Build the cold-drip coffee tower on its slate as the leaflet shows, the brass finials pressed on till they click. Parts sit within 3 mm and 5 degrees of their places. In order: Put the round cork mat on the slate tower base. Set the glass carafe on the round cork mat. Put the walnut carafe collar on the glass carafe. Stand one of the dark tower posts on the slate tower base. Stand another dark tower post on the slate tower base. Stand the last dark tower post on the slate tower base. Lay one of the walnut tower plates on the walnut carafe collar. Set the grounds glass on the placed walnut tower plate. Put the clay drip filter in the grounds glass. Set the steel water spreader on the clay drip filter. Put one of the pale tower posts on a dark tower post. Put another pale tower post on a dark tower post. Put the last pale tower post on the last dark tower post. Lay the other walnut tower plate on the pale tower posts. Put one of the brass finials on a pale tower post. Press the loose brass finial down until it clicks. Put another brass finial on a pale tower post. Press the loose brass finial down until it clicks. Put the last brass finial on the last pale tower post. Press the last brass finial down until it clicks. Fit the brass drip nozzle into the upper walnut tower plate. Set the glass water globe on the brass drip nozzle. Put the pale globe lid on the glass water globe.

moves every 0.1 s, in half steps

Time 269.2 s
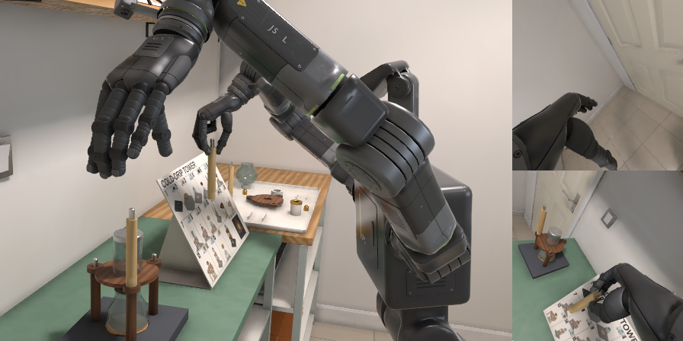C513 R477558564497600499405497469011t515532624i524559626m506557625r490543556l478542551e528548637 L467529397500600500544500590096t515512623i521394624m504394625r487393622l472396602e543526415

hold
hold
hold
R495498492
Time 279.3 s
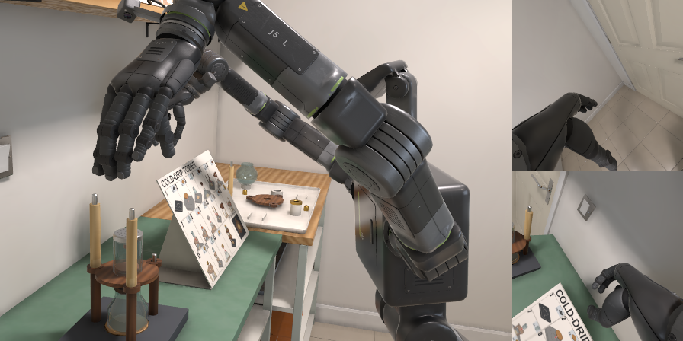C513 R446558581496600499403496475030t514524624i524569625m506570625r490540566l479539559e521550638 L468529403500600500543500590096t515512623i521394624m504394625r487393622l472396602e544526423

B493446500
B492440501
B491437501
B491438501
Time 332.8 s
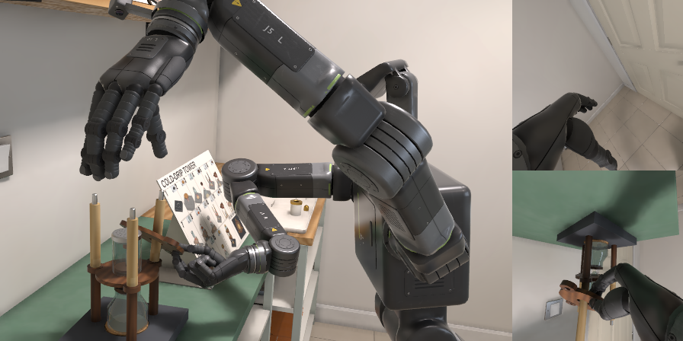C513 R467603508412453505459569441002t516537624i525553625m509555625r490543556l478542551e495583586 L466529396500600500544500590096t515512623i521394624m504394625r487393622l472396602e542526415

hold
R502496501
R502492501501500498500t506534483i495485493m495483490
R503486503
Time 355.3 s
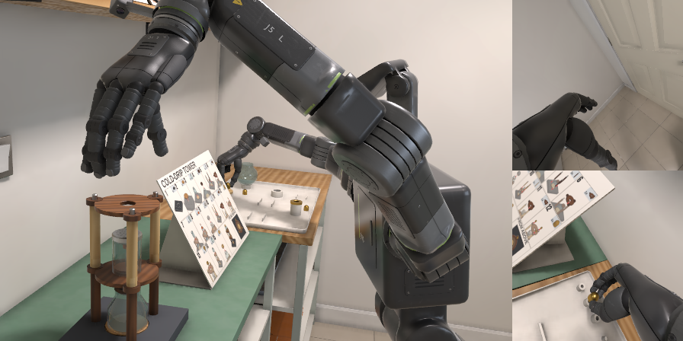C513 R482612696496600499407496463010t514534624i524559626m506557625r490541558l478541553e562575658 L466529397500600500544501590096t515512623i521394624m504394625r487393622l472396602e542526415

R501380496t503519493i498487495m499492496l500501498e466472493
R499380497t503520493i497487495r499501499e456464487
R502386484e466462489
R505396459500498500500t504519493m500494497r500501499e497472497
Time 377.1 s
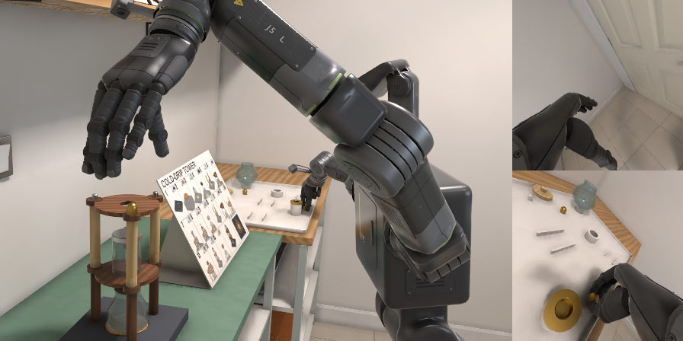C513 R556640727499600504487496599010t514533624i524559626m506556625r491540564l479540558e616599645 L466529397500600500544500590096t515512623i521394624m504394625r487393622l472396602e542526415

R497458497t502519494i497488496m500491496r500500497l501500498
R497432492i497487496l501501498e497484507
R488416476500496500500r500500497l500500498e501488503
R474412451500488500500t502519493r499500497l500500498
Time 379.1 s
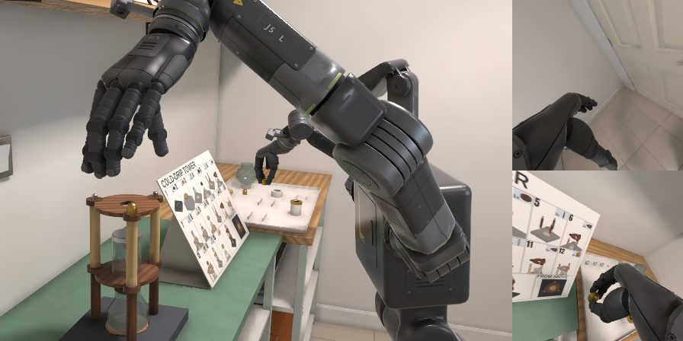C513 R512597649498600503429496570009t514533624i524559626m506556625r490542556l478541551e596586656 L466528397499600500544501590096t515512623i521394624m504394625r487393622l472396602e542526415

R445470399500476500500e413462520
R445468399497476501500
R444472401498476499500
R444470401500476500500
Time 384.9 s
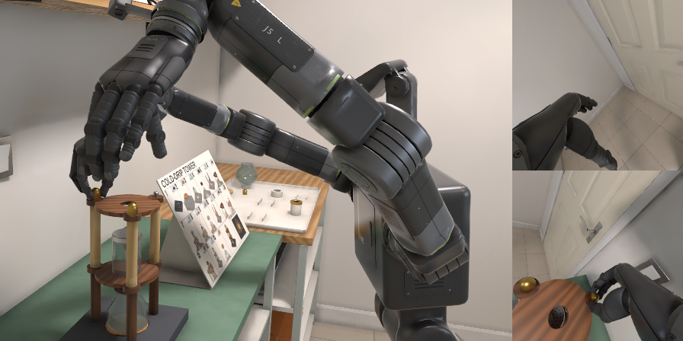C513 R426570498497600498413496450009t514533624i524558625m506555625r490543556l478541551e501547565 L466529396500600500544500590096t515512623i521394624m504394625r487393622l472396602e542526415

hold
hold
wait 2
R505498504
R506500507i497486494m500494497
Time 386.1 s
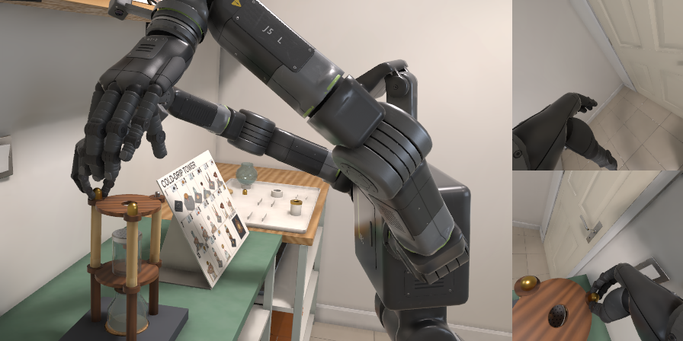C513 R427570498497600498413496450009t514533624i524558625m506555625r490543556l478541551e501547566 L466529396500600500544500590096t515512623i521394624m504394625r487393622l472396602e542526414

Rt500501500i500499500m500499500
R503496503t500499500i500501500m500501500
Rt500499500i500501500m500502500
Rt500498500i500502500m500502500
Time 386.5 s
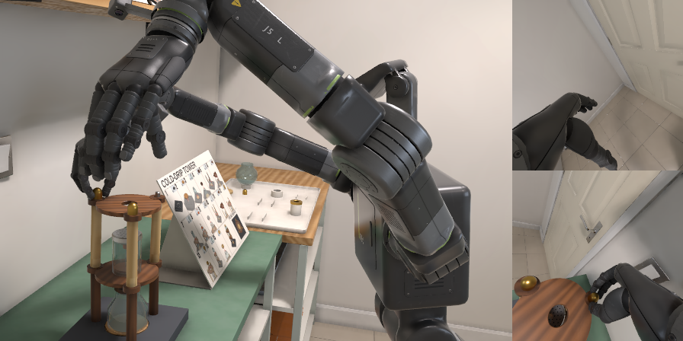C513 R427570498497600498413496450013t514531625i524560626m506556625r490543556l478541551e501547566 L466529396500600500544500590096t515512623i521394624m504394625r487393622l472396602e542526415

Rt500498500i500502500m500503500
Rt501495500i500506500m500509500r500499502l500499502
Rt501497500r500498506l500499503
Rt501499500r500499504l501497504
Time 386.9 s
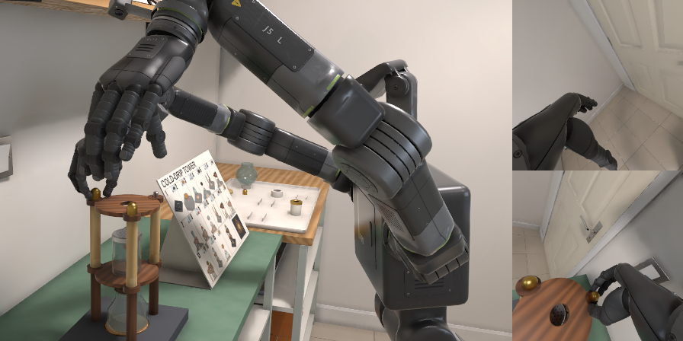C513 R427570498497600498413496450023t515527625i524565626m506564625r490541558l478541553e501547566 L466529396500600500544500590096t515512623i521394624m504394625r487393622l472396602e542526415

Rr500498504l501499505
Rr500499505
Rl500500503
hold
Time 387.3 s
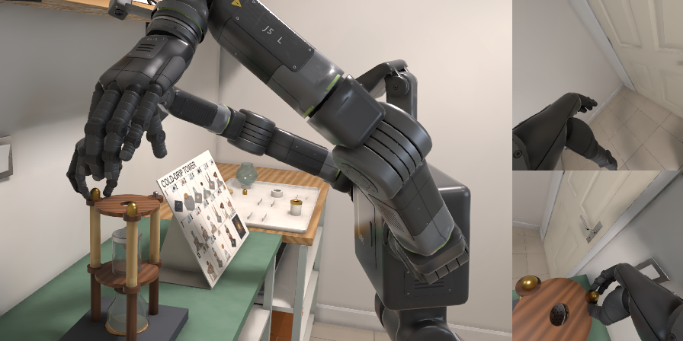C513 R427570498497600498413496450024t515527625i524566626m506566625r490540564l479539558e501547566 L466529396500600500544500590096t515512623i521394624m504394625r487393622l472396602e542526415

Rr500500502l500500502
hold
hold
R503492503
R503482503t500501500i500498500
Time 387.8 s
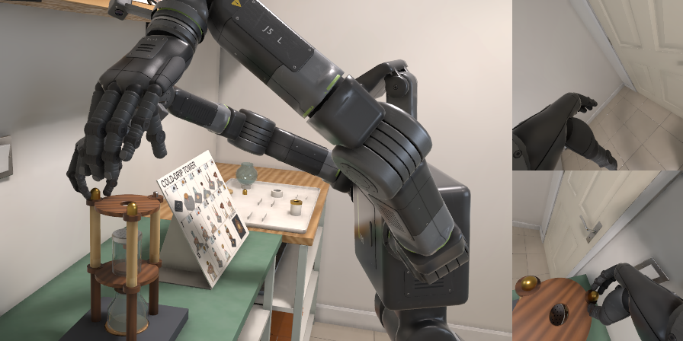C513 R427569498497600498413496450024t515527625i524566626m506566625r490540566l479539560e501547566 L466529396500600500544500590096t515512623i521394624m504394625r487393622l472396602e542526414

R504474501t500506500i500494500m500495500
R501472503i500494500
R501480503t500506500i499493500m500495500
Rt500505500i499493500m500495500
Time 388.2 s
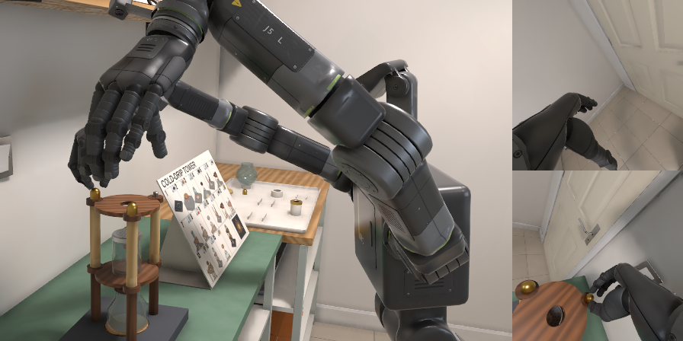C513 R427565498497600498413496450011t515534625i524559626m506561625r490540566l479539560e502545563 L466529396500600500544500590096t515512623i521394624m504394625r487393622l472396602e542526414

R503496503t500505500i500493500m500495500
Rt500505500i500493499m500495500
Rt500505500m500495500
Rt500505500m500495500
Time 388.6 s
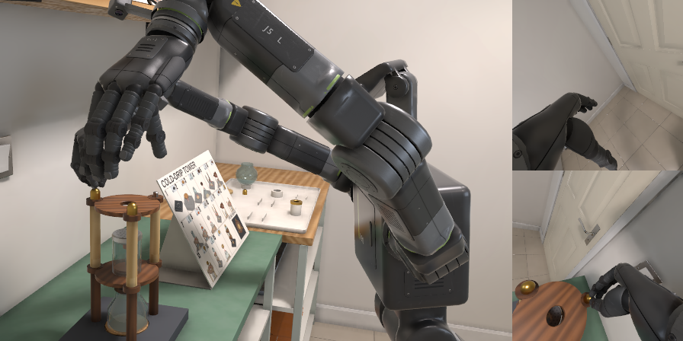C513 R427565498497600498413496450000t515539625i524551625m506554626r490540566l479539560e502545563 L466529396500600500544500590096t515512623i521394624m504394625r487393622l472396602e542526415

Rt500502499m500499499
Rt501507497i499496499m500497498r500501499l500500499
Rt501512495i498494498m500495497r500500497l500500497
R503500503t502517494i498491497m500493497l501500497
R503504503t501507498i499496498m500498499r500500497l501501497
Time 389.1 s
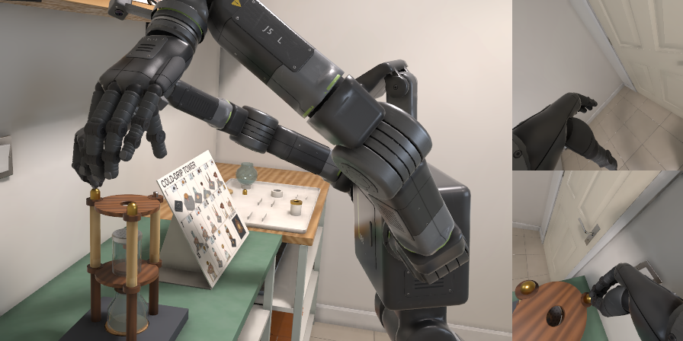C513 R427565498497600498413496450000t515544623i523550625m506551624r490540564l479539557e502545563 L466529396500600500544500590096t515512623i521394624m504394625r487393622l472396602e542526415

R501508503t500502499i500498499m500500501r500500497l501501498
R501510503t500502499i499498499r500500497l500500498
R504512501t501505498i499496499m500498499r500501498l500500498
R503516503l500500499
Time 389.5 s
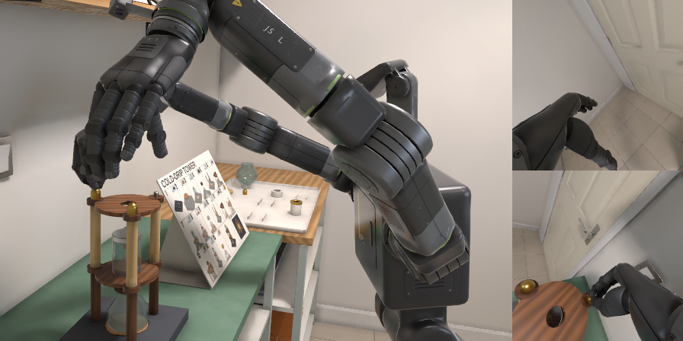C513 R427566498496600498413496451000t515542624i524550625m506551625r490540561l479540555e502546564 L466529396500600500544500590096t515512623i521394624m504394625r487393622l472396602e542526415

R501520503
R501524503l500500501
R502528501r499500501
R499532502
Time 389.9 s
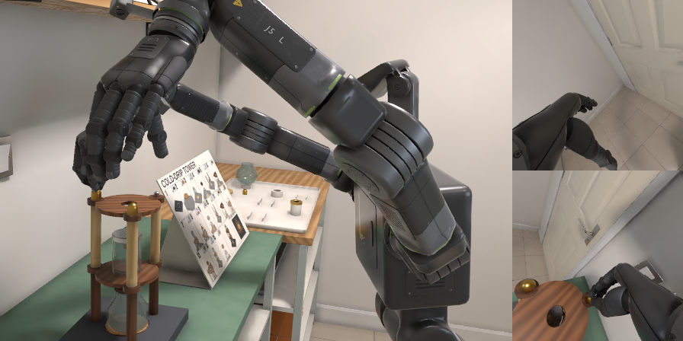C513 R427566498495600497413495451000t515543623i524551626m507551624r490541560l478540555e501546565 L466529396500600500544500590096t515512623i521394624m504394625r487393622l472396602e541526415

R499498502501500498500
hold
R500500500
hold
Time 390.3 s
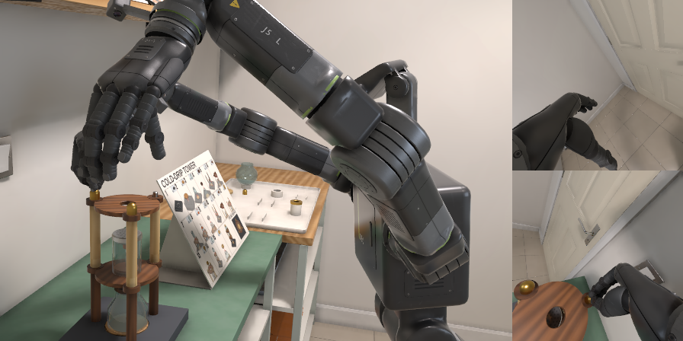C513 R426566498496600498413495451000t515543623i524550626m507551624r490541561l478540555e502546564 L465529396500600500544500590096t515512623i521394624m504394625r487393622l472396602e541526415

hold
hold
R503490503501500498500
R503480503
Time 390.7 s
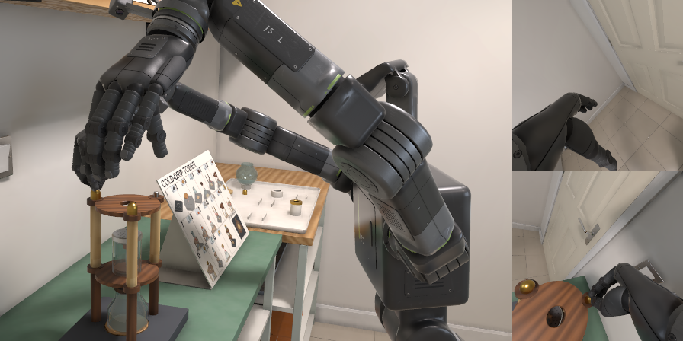C513 R427566498497600498413496451000t515543623i524550626m507552624r490541561l478540555e502546564 L466529396500600500544500590096t515512623i521394624m504394625r487393622l472396602e542526415

R504480501t501506498
R504488501t501507498m499498499
Rt501508498i498495498m499497499r500501499l501500499
Rt501509497r500501498
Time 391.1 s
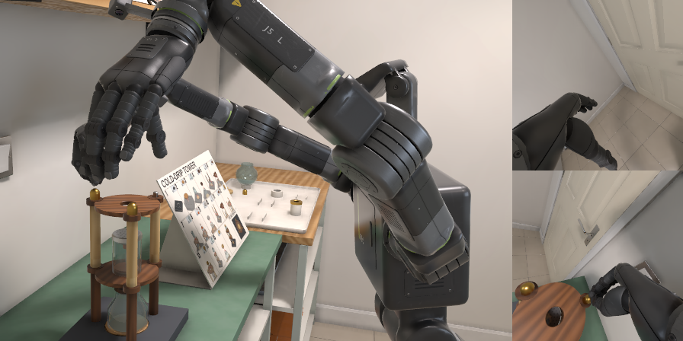C513 R427563498497600498413496451000t515543624i524550625m506551624r490541561l479540555e503545562 L466529396500600500544500590096t515512623i521394624m504394625r487393622l472396602e542526415

Rt501510496i498494497m500496498l500501498
R502494501t501507497i499496498m500498498l500500499
R498488499t501497500i501507501m500506500r500500502l500500502
R501478509t500485501i501512501m500513501l501499504
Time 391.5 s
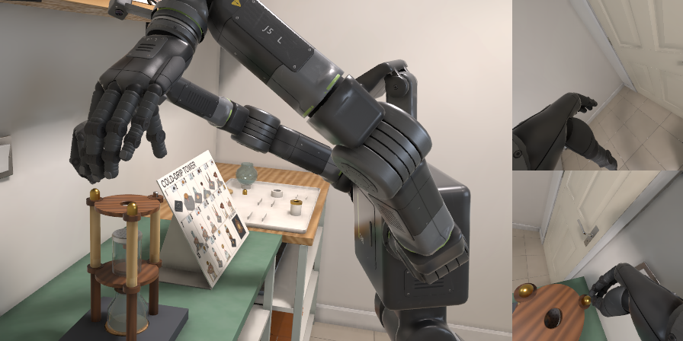C513 R426562498497600498413496450000t515543623i524554626m506555624r490541560l478540555e503544560 L466529396500600500544500590096t515512623i521394624m504394625r487393622l472396602e542526415

R505466526t500481501i501517501m500514501r501497504l500500503
R512466556i499514500m500512501r500498504l500500502
R517480588i499508499r500499503l500500502
R521500607e490504631
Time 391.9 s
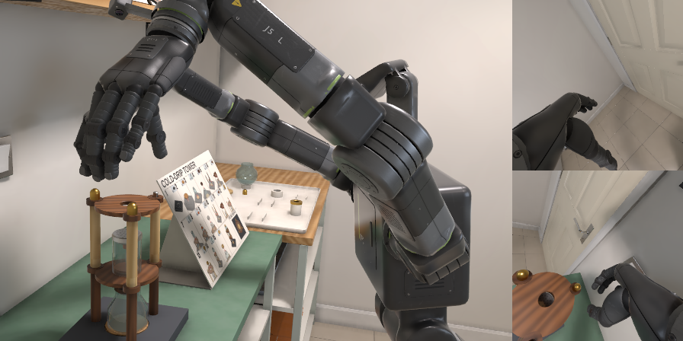C513 R428557510496600498413496451029t515525624i524569625m506569625r490539565l478540558e502542570 L466529396500600500544500590096t515512623i521394624m504394625r487393622l472396602e542526415

R520512602500500500500r500501501
R519516585r500501501l500499501
R514512557
R510508534
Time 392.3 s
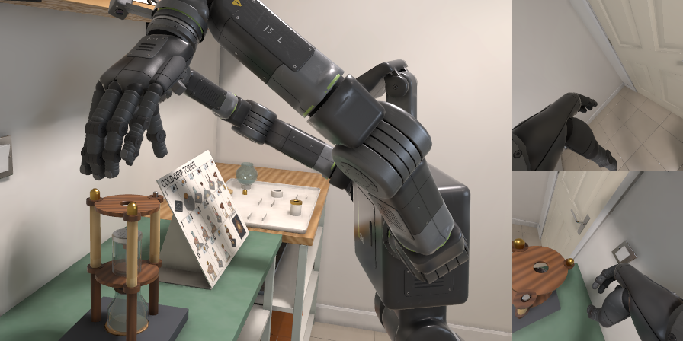C513 R431560525496600498413496451030t515525624i524569625m506569625r490540566l478539560e502545591 L466529396500600500544500590096t515512623i521394624m504394625r487393622l472396602e542526414

R505502519l501500500
R504500512
hold
hold
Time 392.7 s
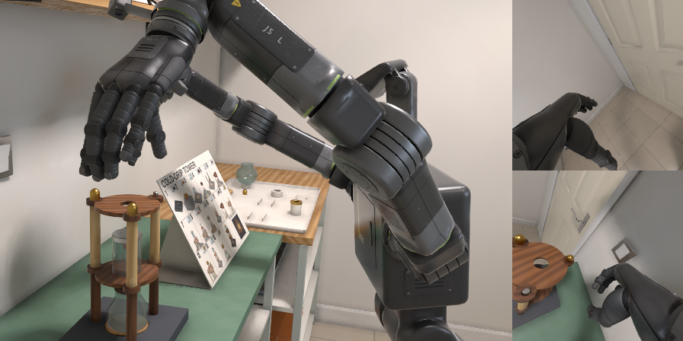C513 R432560527496600498413496451030t515525624i524569625m506569625r490540566l479539560e502545594 L466529396500600500544500590096t515512623i521394624m504394625r487393622l472396602e542526414

hold
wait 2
B498496500
B496489500
B493481500
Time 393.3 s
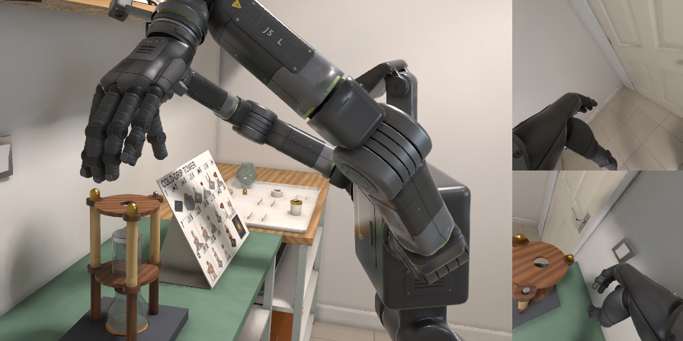C513 R432561528496600499413496450030t515525624i524569625m506569625r490540566l479539560e503545596 L466530397500600500544500590096t515512623i521394624m504394625r487393622l472396602e542526416

B490474500
B486466500
B484459500
B482454500
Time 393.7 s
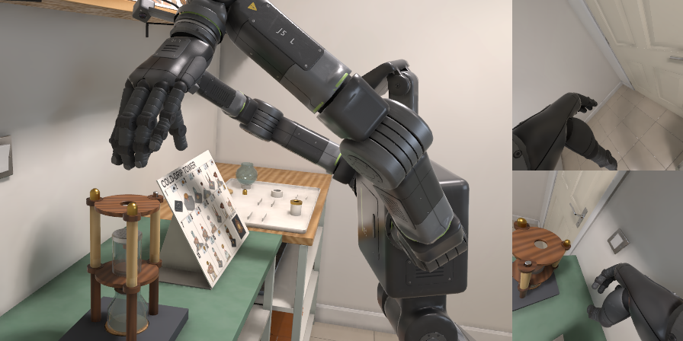C513 R437560543496600498413496451030t515525624i524569625m506569625r490540566l479539560e508545610 L472529412500600500544500590096t515512623i521394624m504394625r487393622l472396602e547526430

B479448500
B477444500
B476440499
B474435499
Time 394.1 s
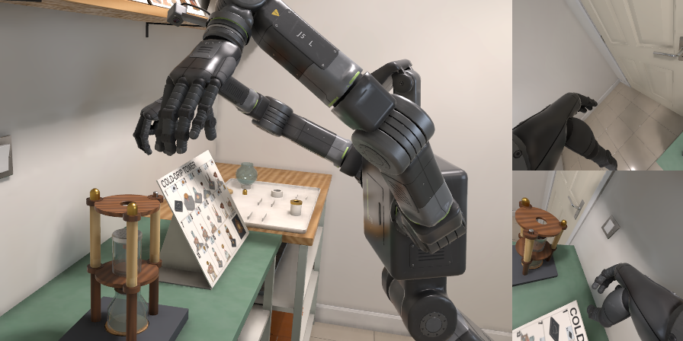C513 R445560566496600499413496451030t515525624i524569625m506569625r490540566l479539560e517545633 L480529435500600500544500590096t515512623i521394624m504394625r487393622l472396602e556526454

B474434500
B473432500
B473432500
B474434500
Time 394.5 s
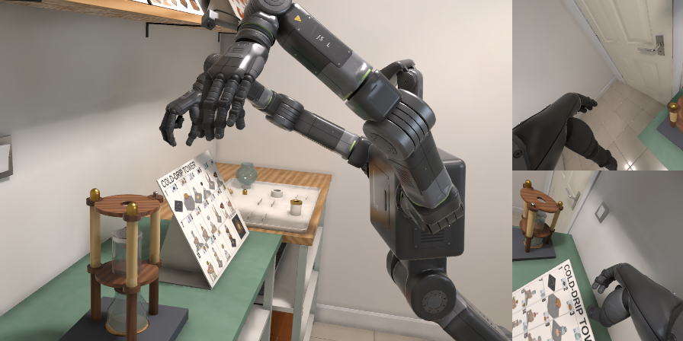C513 R456560596496600498413496451030t515525624i524569625m506569625r490540566l479539560e527545662 L490529465500600500544500590096t515512623i521394624m504394625r487393622l472396602e566526483

B474435500
B475436499
B476440499
B478444500
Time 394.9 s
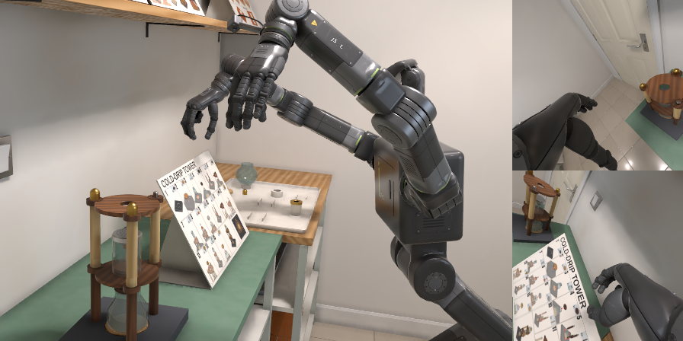C513 R465560624496600498413496451030t515525624i524569625m506569625r490540566l479539560e536545689 L499529493500600500544500590096t515512623i521394624m504394625r487393622l472396602e575526510

B480450500
B482455500
B484461500
B487468500
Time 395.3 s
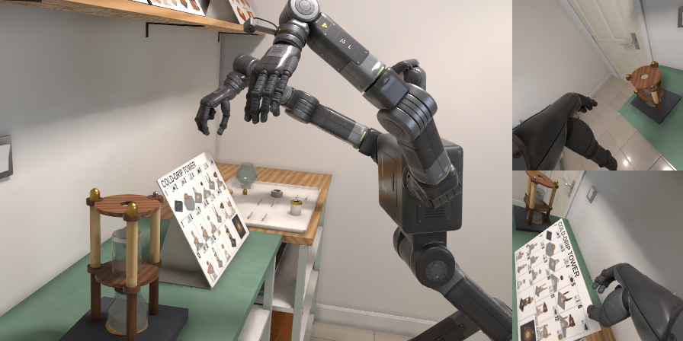C513 R472560644496600498413496451030t515525624i524569625m506569625r490540566l479539560e544545709 L507529513500600500544501590096t515512623i521394624m504394625r487393622l472396602e582526530

B490475500
B494483500
B497491500
hold
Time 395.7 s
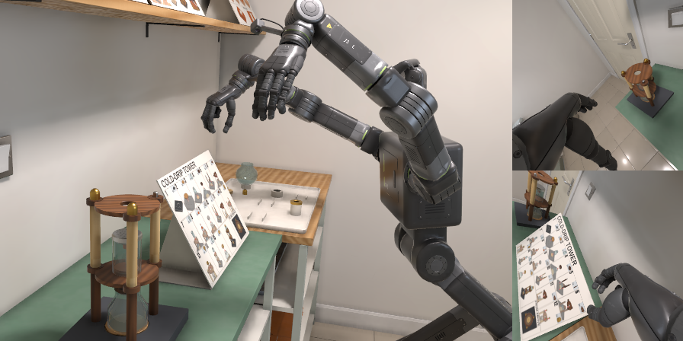C513 R475560652496600498413496451030t515525624i524569625m506569625r490540566l479539560e546545717 L509529521500600499544501590096t515512623i521394624m504394625r487393622l472396602e585526538

hold
hold
hold
hold
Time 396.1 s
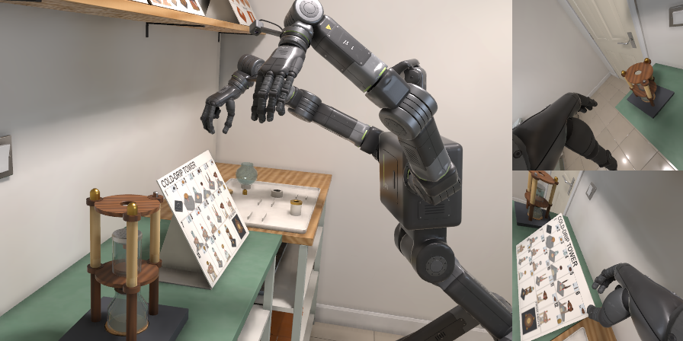C513 R475560651496600499413496451030t515525624i524569625m506569625r490540566l479539560e546545717 L509529520500600500544500590096t515512623i521394624m504394625r487393622l472396602e585526538

hold
hold
hold
hold
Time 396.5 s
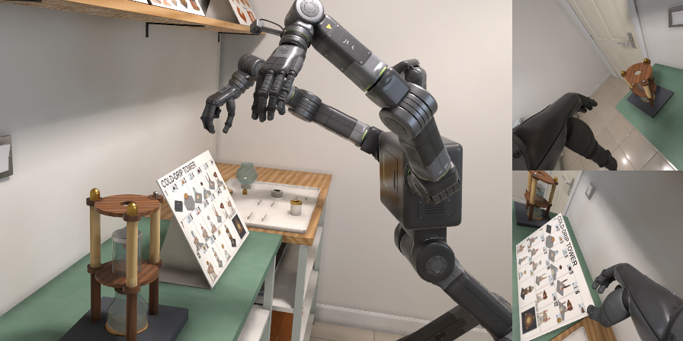C513 R475560651496600498413496451030t515525624i524569625m506569625r490540566l479539560e546545717 L509529520500600500544500590096t515512623i521394624m504394625r487393622l472396602e585526538

hold
R506502513
R507510526
R510522551
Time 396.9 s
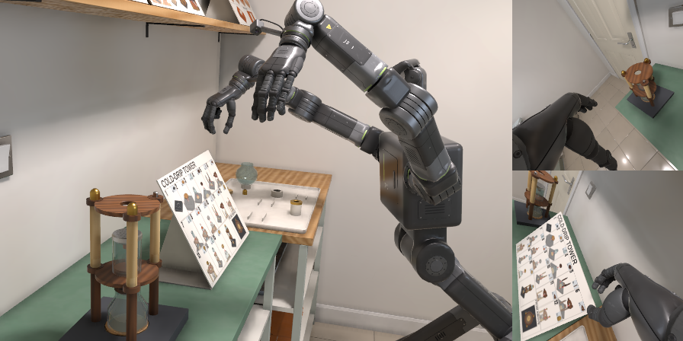C513 R476561653496600499413496451030t515525624i524569625m506569625r490540566l479539560e547546720 L509529520500600500544500590096t515512623i521394624m504394625r487393622l472396602e585526538

R515532570
R518540591
R521542600
R522546603e534534588
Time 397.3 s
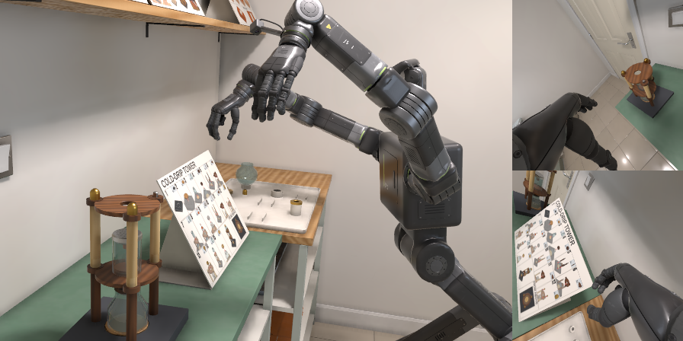C513 R479569670496600498413495451030t515525624i524569625m506569625r490540566l479539560e550553737 L509529520500600500544500590096t515512623i521394624m504394625r487393622l472396602e585526538

R521546600e539534582
R522548603e544536579
R522546603e548538575
R521548605e550540569
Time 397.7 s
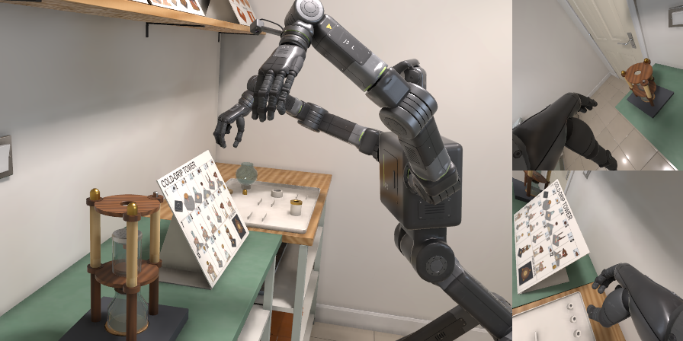C513 R483579691496600498413495451030t515525624i524569625m506569625r490540566l479539560e560561754 L509529520500600500544500590096t515512623i521394624m504394625r487393622l472396602e585526538

R520546602e550538560
R520548602e552530555
R520548602499500497500
R522548603
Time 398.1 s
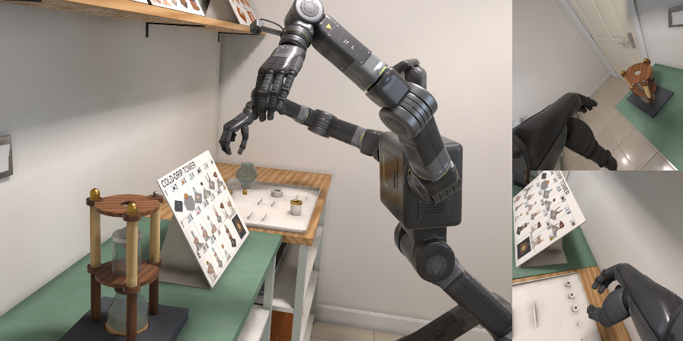C513 R487590712496600498413496451030t515525624i524569625m506569625r490540566l479539560e571568766 L509529520500600500544500590096t515512623i521394624m504394625r487393622l472396602e585526538

R521546600
R522546603
R520546602
R520548602
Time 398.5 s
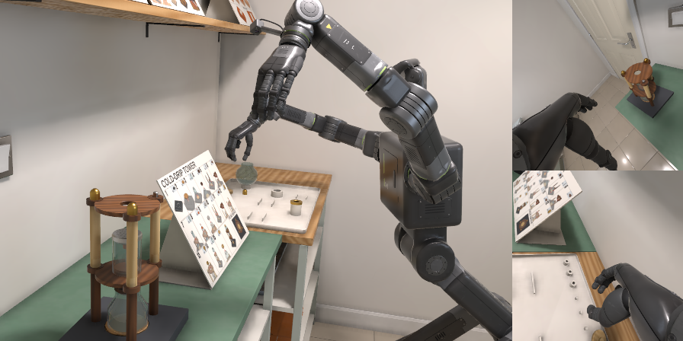C513 R491599733497600498413496451030t515525624i524569625m506569625r490540566l479539560e583573773 L509529520500600500544500590096t515512623i521394624m504394625r487393622l472396602e585526538

R522550599
R520554598
R521558596
R519564589
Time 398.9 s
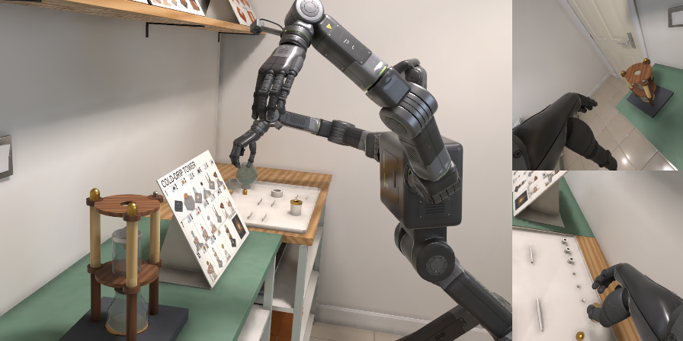C513 R495611753497600498413496451030t515525624i524569625m506569625r490540566l479539560e592577777 L509529521500600500544500590096t515512623i521394624m504394625r487393622l472396602e585526538

R517570582
R514574568
R511572549e509506504
R507558526
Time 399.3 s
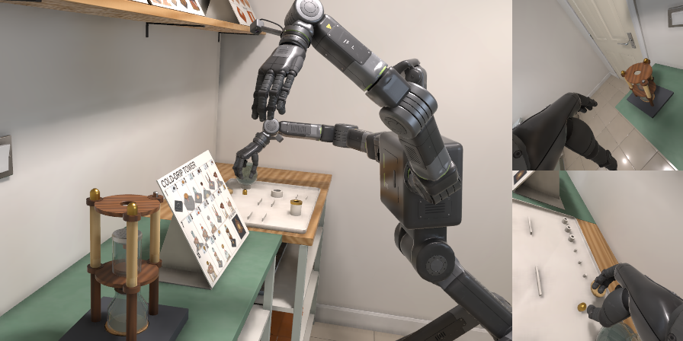C513 R497626768497600497413496451030t515525624i524569625m506569625r490540566l479539560e596579779 L509529521500600500544500590096t515512623i521394624m504394625r487393622l472396602e585526538

R505540510
R504522501
R503510499
hold
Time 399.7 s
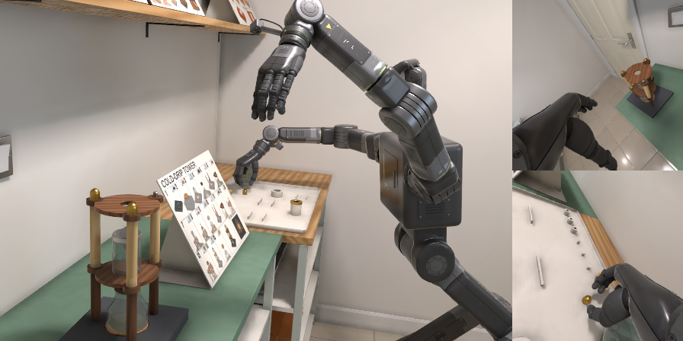C513 R498633769497600498413496451030t515525624i524569625m506569625r490540566l479539560e596580779 L509529521500600500544500590096t515512623i521394624m504394625r487393622l472396602e585526538

hold
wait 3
R500496496
hold
R501496496
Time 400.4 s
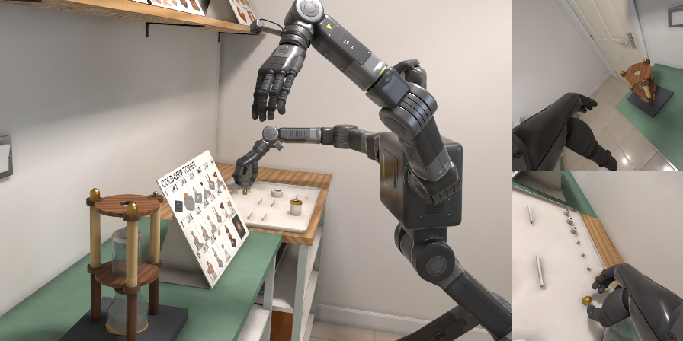C513 R497633769497600498413496451030t515525624i524569625m506569625r490540566l479539560e596580779 L509529521500600500544500590096t515512623i521394624m504394625r487393622l472396602e585526538

hold
hold
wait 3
R498504499
R496512499502500501500
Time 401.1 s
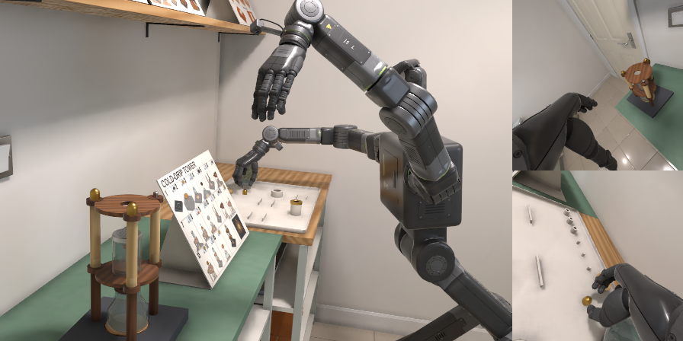C513 R497633769497600498413496451030t515525624i524569625m506569625r490540566l479539560e595580779 L509529521500600500544500590096t515512623i521394624m504394625r487393622l472396602e585526538

R496522499
R501528498
R503526499
R503518499t500502500i500498500m500497500
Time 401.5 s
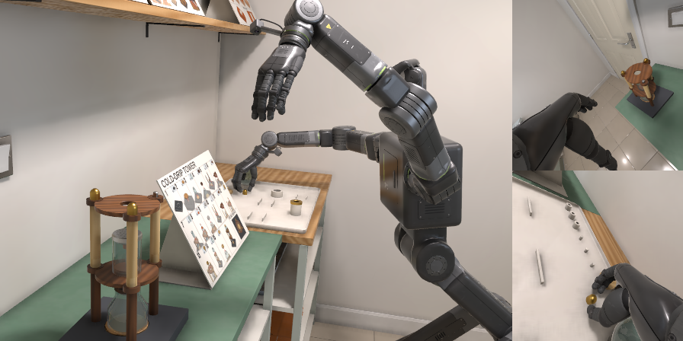C513 R497639769497600498413496451030t515525624i524569625m506569625r490540566l479539560e595582778 L509529521500600500544500590096t515512623i521394624m504394625r487393622l472396602e585526538

R503510499t500504500i500496500m500495500
R501506498i500496500m500495500
Rt500504500i500496500m500495500
Rt500503500i500496500m500495500
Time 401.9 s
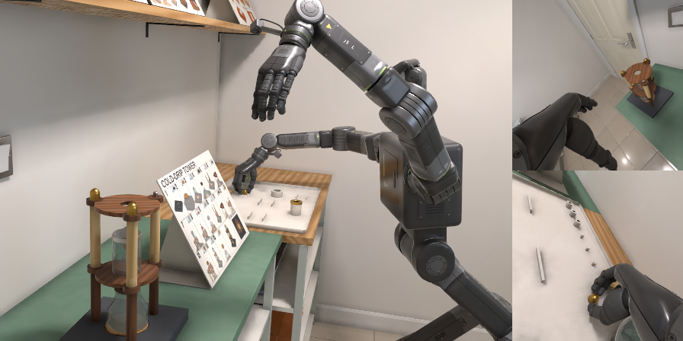C513 R497641769497600498413496451020t515529624i524564625m506563625r490540566l479539560e594582778 L509529521500600500544500590096t515512623i521394624m504394625r487393622l472396602e585526538

Rt500504500i500496500m500495500
Rt500504500i500496500m500495500
Rt500504500i500496500m500495500
Rt500499500i500495500m500499500
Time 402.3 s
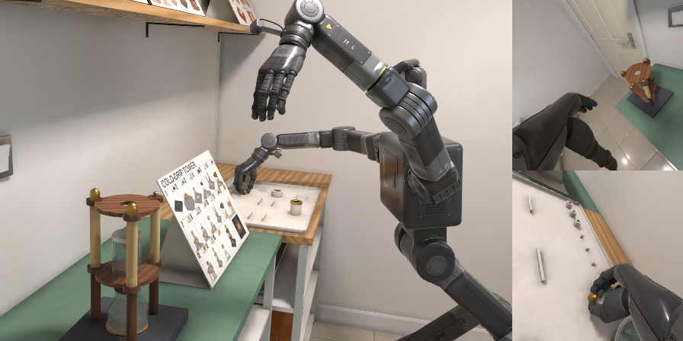C513 R497641769497600498413496451013t515531625i524560626m506558626r490540566l479539560e594582778 L509529521500600500544500590096t515512623i521394624m504394625r487393622l472396602e585526538

Rt500504499i500499500m500498499
Rt501512496i499496498m500495497r500500498l500500498
Rt502519494i498494497m500492496r500500497
Rt501514496i499494498m500493497r500500497l501500497
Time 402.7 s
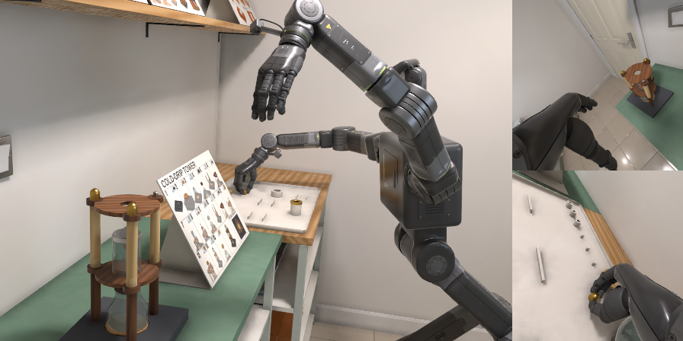C513 R497641769497600498413496451010t515533624i524560625m506557625r490540564l479539558e594582778 L509529521500600500544500590096t515512623i521394624m504394625r487393622l472396602e585526538

R502494501i499494498r500500497
R502484501r500500497l501501498
R501470498r500500497l500500498
R502448488
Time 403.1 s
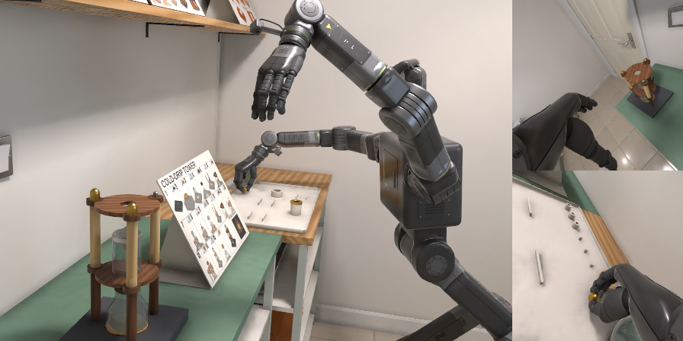C513 R496637769497600498413496451010t515533624i524560625m507557625r490540560l479540555e595582778 L509529521500600500544500590096t515512623i521394624m504394625r487393622l472396602e585526538

R503428475t501514496i498493498m499493497r500500497l500500498
R501414453l500501498
R501412432m499492496r500501498l500501498
R501420415t502515495r500501498l500501498
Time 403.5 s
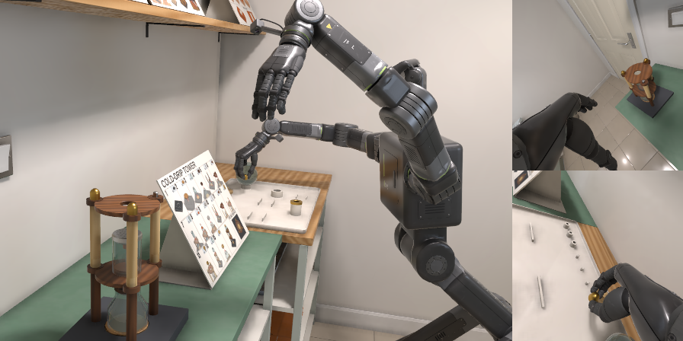C513 R497621758496600499413496451010t515533624i523560625m506557625r490541558l479541552e595579779 L509529521500600500544500590096t515512623i521394624m504394625r487393622l472396602e585526538

R502428406t502517494i499491497
R502438402t502518493m500491496r499501499l500501499e475482492
R502440400
R503446398i498490496r500502499
